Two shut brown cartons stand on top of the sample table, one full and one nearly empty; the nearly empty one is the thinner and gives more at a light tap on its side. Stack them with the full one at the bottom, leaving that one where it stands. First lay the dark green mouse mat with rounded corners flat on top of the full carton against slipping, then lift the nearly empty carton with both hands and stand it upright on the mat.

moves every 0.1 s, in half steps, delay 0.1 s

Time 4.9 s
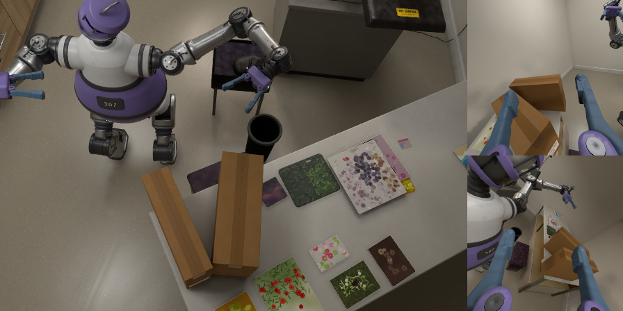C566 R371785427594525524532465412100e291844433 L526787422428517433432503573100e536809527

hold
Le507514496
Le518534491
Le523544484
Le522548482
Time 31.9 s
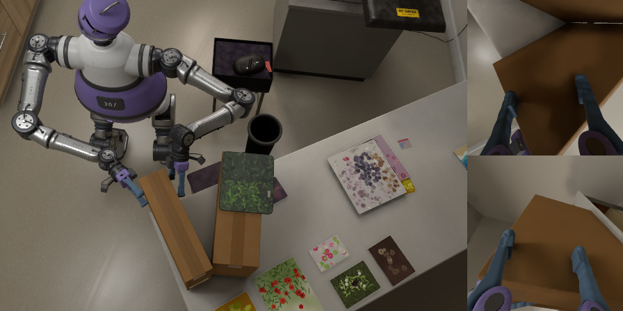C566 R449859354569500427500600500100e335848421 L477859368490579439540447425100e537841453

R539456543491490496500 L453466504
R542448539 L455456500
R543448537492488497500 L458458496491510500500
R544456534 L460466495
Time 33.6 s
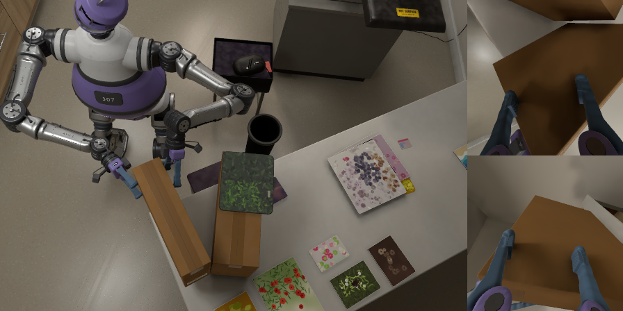C566 R446835355569499427501600499100e333825420 L475834369491578438540446426100e535824449

R546440535e527470500 L464452495e493458490
R547442537e525468501 L462452496e493458490
R547440537e527466500 L462450496e493458490
R547440537e527466500 L464450495e493458490
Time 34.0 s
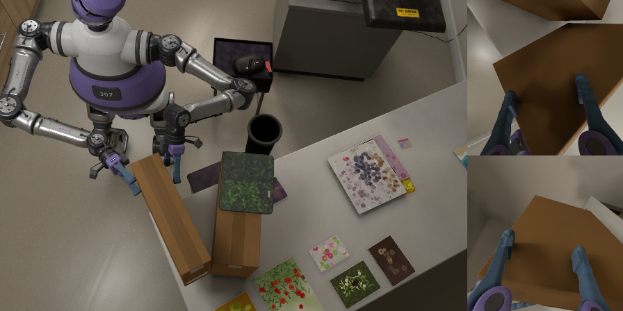C566 R446825355569499427501600499100e333816420 L475824369491578438540446426100e535814450

R547442537e527468500 L464452495e493460490
R546440535e527468500 L464452495e492458488
R546442535e527468500 L464452495e493458490
R546446535e527472500 L462456496e493460490
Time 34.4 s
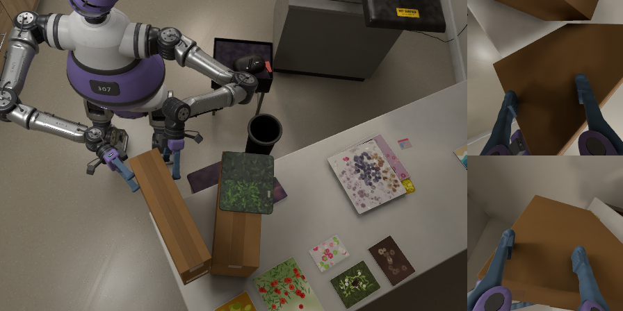C566 R446815355569499427501600499100e333806420 L475814369491578438540446426100e535804450

R546454535e527480500 L462464496e494464492
R546466535e527492500 L464476495e495478489
Re529506499 L464488495491512500500
L464496495
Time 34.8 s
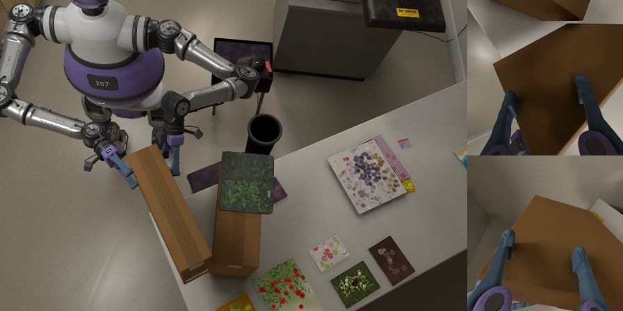C566 R446810355569498427501600498100e333801420 L475809369491578438540446426100e536799450

hold
hold
hold
hold
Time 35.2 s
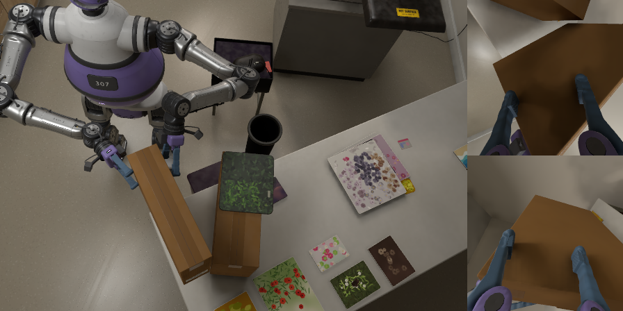C566 R446810355569498427501600498100e333802420 L475809369491578438540446426100e536799450

hold
R546476535 L462486496
R546466535 L462476495
R544454534 L462464495
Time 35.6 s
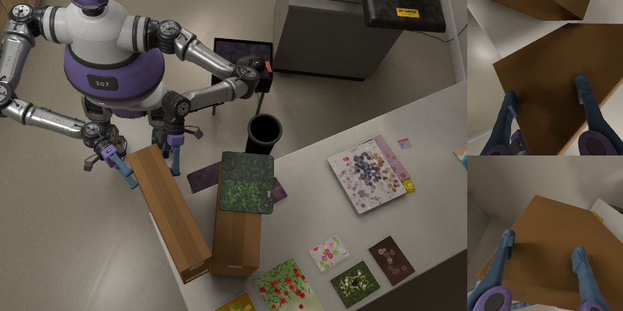C566 R446808355569499427501600499100e332800420 L475807369491578438540446426100e535798450

R544442534491488496500 L460452495490510498500
R544428534 L460438495
R541416533 L459426494
R541408533489488496500 L459420494487512497500
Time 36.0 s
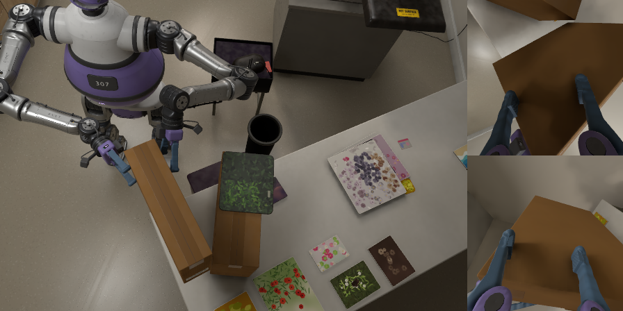C566 R446797355569498427501600499100e332791420 L474796368491578438540446426100e532794445

R541406533 L461416493
R544408534 L461420493
R545416536489488496500 L462426496489508496500
R551428539489486496500 L467438501
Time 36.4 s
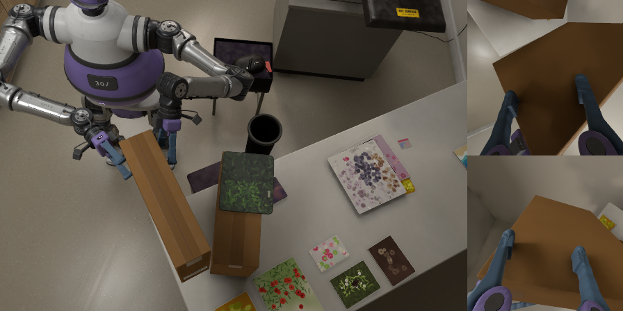C566 R445780355569497427502600497100e332780422 L473779368491577437540445427100e527788440

R555442542491484496500 L470452504490508498500
R562458547492484497500 L475468508490506498500
R565470550490484498500 L479482511490506498500
R570480555492482497500 L482490513490506498500
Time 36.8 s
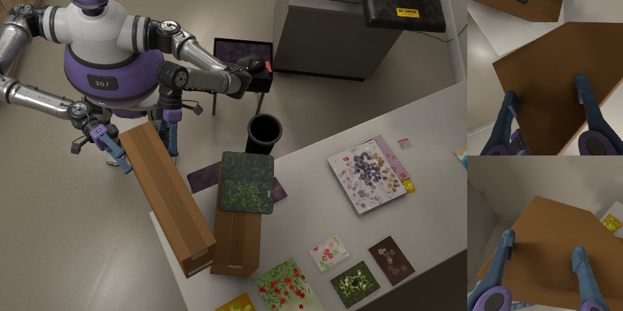C566 R448773356571496429502600497100e333775424 L476772371493577436542444428100e527785440

R570484555492480497500 L486496516490506498500
R569486557492480497500 L486498516490506498500
R567488558492482497500 L487500518490504498500
R566488556492482497500 L487498515
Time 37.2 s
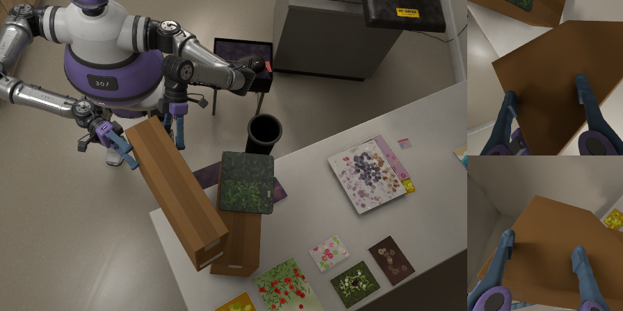C566 R453773360574496433503600497100e336776423 L480772376495576435545444431100e530786445

R566488556492482497500 L489498514492506497500
R566488556493482499500 L489500514492504497500
R566488556493482499500 L490500516492504497500
R564490557494482496500 L490498516492504497500
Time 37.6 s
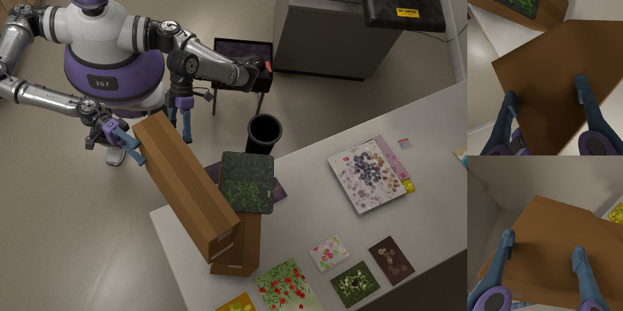C566 R458773364578496437503600497100e339776423 L485772381497575434548444433100e534787449

R562490556494482496500 L491498513492504497500
R562490556 L491498513492504497500
R563488558492484497500 L493498513492504497500
R561488559492482497500 L494498514492504497500
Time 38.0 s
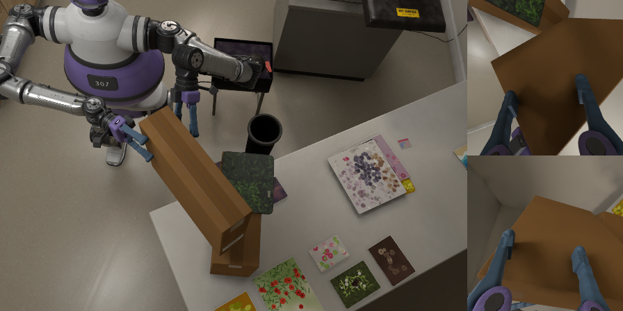C566 R463773367580495441504600497100e342776423 L489772386499575434551444435100e537787453

R561490559492482497500 L493500513492504497500
R560490557494482496500 L493500513492502497500
R561488559494482496500 L493498513492502497500
R559488560492482497500 L495498512492504497500
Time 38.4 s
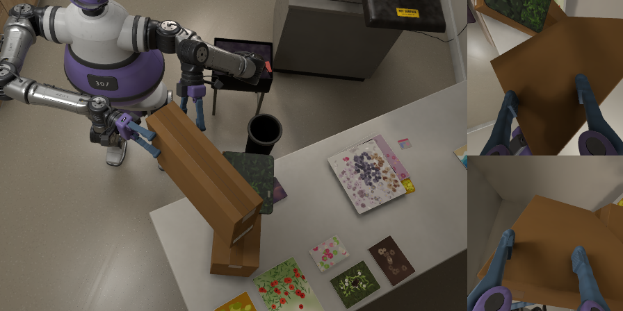C566 R469773371583495445504600497100e345777423 L493772391501575433554444438100e539788458

R559488560492482497500 L495498512492504497500
R559490560494484496500 L495500512492502497500
R557490561494484496500 L495500512492502497500
R557490561494482496500 L495500512491502496500
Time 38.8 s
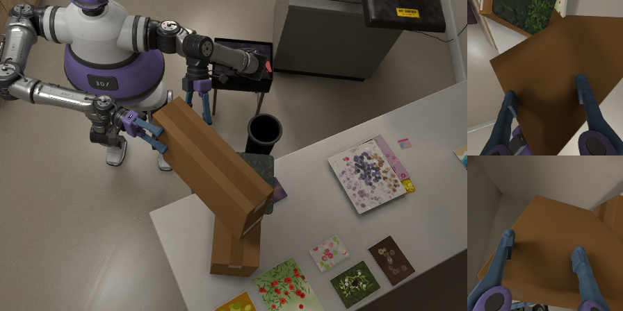C566 R473774375586496449504600497100e348777424 L497773395502574433557444440100e541789462

R557488561494482496500 L496498509493502495500
R557490561494484496500 L496498509493502495500
R555490562494484496500 L496500509492502497500
R555490562494482496500 L496500511492502497500
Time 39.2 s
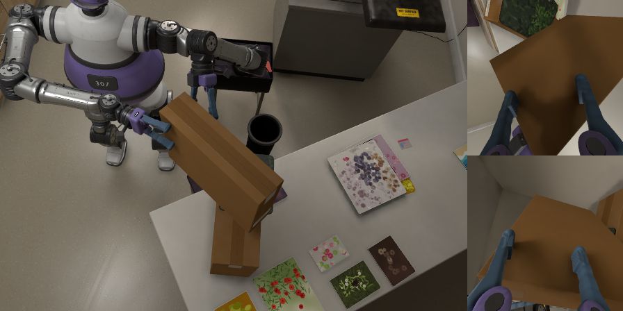C566 R479774379588495453504600497100e352778424 L501773400505574432560444443100e544791468

R556490564494482496500 L498498510493502495500
R555490562496484496500 L497498508493502495500
R554492563496484496500 L497498508491502496500
R554492563496482496500 L497500508491502496500
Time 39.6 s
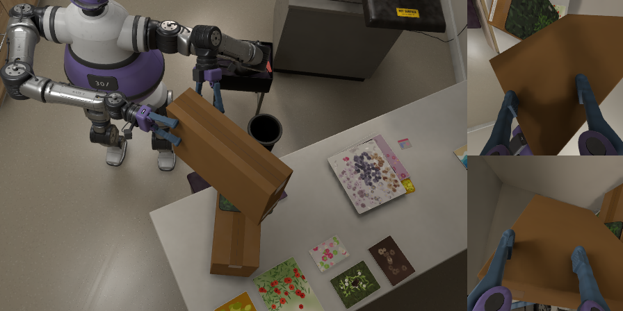C566 R483774382590496457504600497100e355778425 L505773404507573432562444446100e545791472

R552494564 L498502505
R551496562496486496500 L496504502493504495500
R550498560496484496500 L494506501493502495500
R546500560 L489508496
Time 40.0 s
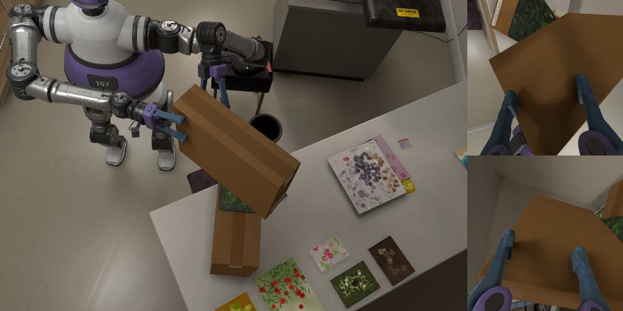C566 R489775386592495461504600497100e360780426 L510774409509573432564443448100e547793479

R543500559 L485508492
R540498558 L483506488
R540496558 L479504486
hold
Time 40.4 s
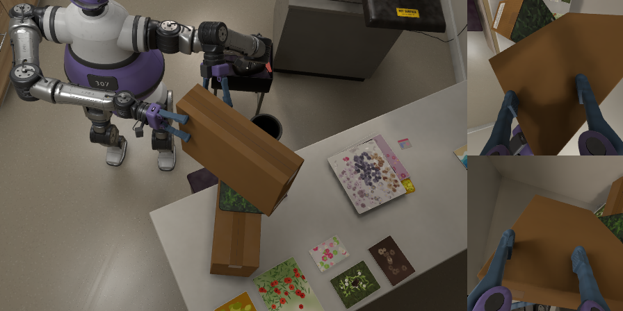C566 R490776387592495461504600497100e361781426 L511775410510573432565444449100e548794483

L476502483
hold
L476500483
hold
R537492555 L475500481
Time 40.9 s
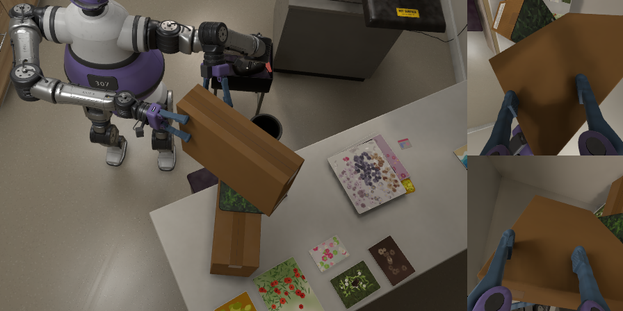C566 R490776387592495461504600497100e361781426 L511776410510573432565444449100e548794483

R538494555 L477504480494508496500
R540498554496486497500 L479508479
R540500554496486497500 L479510481
R542502553498488496500 L480510479496508497500
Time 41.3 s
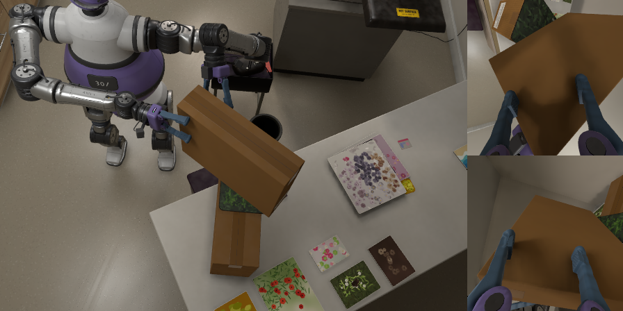C566 R491778386592497461503600497100e362781426 L512777410509573432565444449100e548794484

R541502551499488498500 L479510477
R542502553 L480514479495508498500
R543504555498486496500 L479514479
R541504555 L477512480496508496500
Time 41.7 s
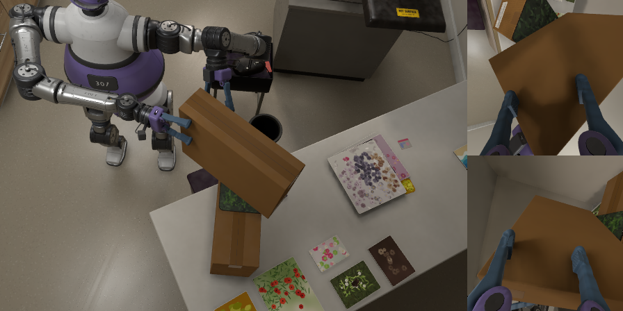C566 R492780385592499461501600499100e363781427 L513780409508574433567446448100e548795487

R538504555498488496500 L475512481496508496500
R537506555 L475514481
R538506557498486496500 L476514483494510496500
R538504557 L476514483495510498500
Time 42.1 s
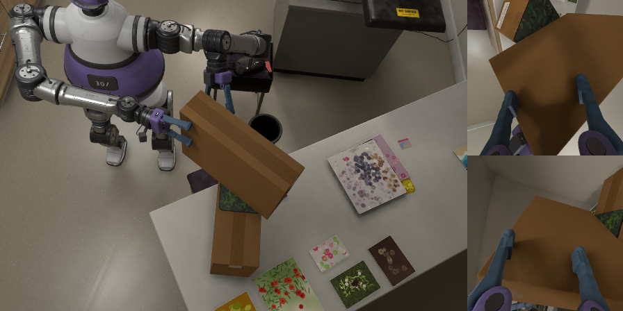C566 R492783385592500461500600500100e363782426 L513783409507575434567448447100e548795489

R538504557 L475514481
R537502555 L475512481
R538502555498488496500 L477510480
L477508480
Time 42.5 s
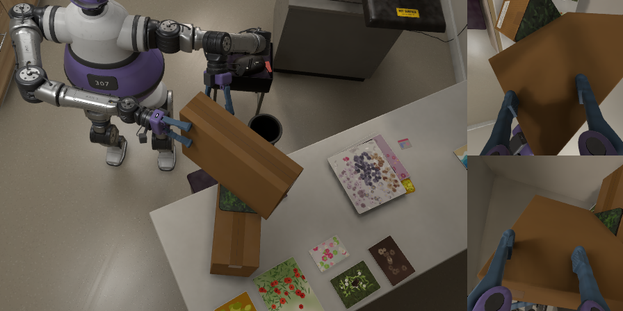C566 R492785385592499461500600500100e363785426 L513784409507575434567447447100e548795491

hold
hold
R536498549 L480506483
R530498543 L483506488
R522498531 L488506495496508500500
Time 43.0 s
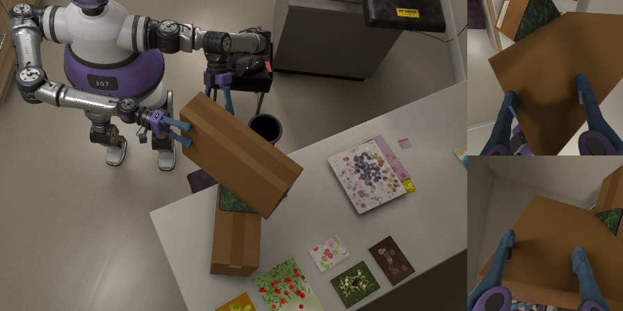C566 R492785386592499461501600500100e363785426 L513784409506574433566447447100e549795492

R513496521 L494506501494510501500
R500498504 L501504511494508501500
R485498487 L508504521494508501500
R465498470 L519500533491508500500
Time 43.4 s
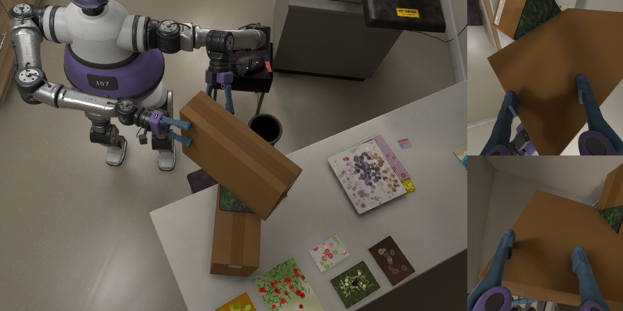C566 R491785385594499466501600499100e361786425 L514785411502571430565446446100e548796501

R450500467 L524498544487508500500
R439502472 L528496555482508500500
R432506476 L531496563482510500500e469542600
R427514478 L529498562482510500500
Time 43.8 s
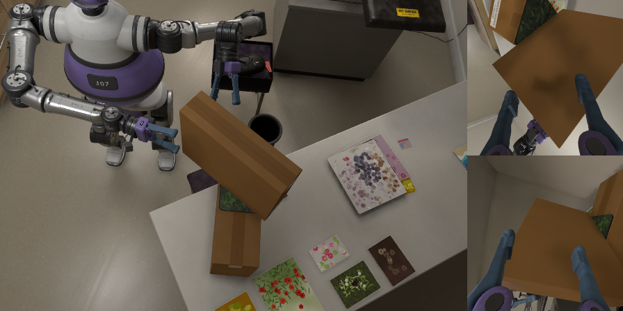C566 R478785379594498465501600499100e349788422 L520785423497562422561439449100e544803523

R426522481 L526498552484510499500
R429524484 L519498538488508499500
R437524489 L512500523494504501500
R454520494 L505500511
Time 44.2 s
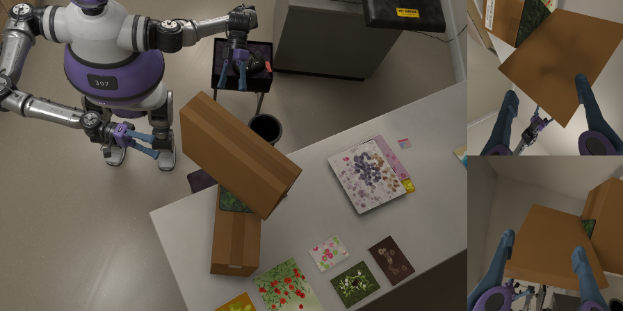C566 R464790376594498465502600499100e338791420 L524784432493555416558434452100e538810533

R472512494 L501500502500500500500
R488506495
R497502499
hold
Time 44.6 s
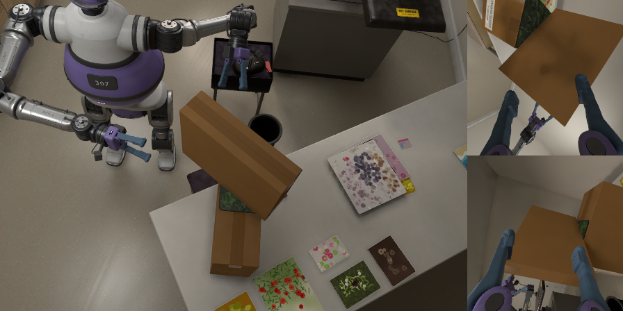C566 R458792375594498466502600499100e331794420 L524784432492554416558434452100e537811535

hold
hold
hold
hold
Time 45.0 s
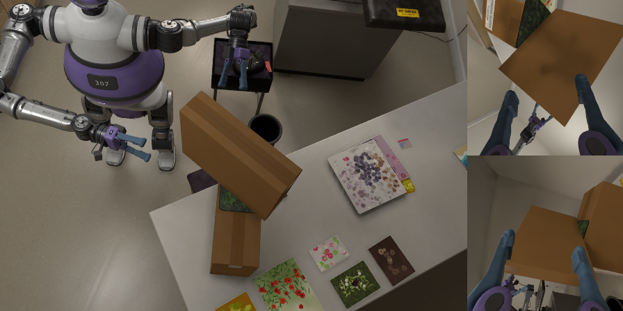C566 R458792375594498466502600499100e331794420 L524784432492554416558434452100e537811534

hold
hold
hold
hold
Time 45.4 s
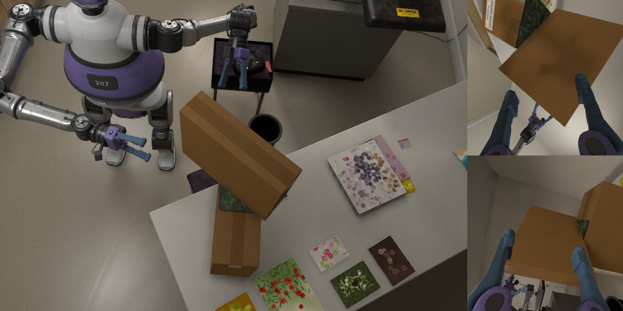C566 R458792375594498466502600499100e331794420 L524784432492554416558434452100e537811534

done
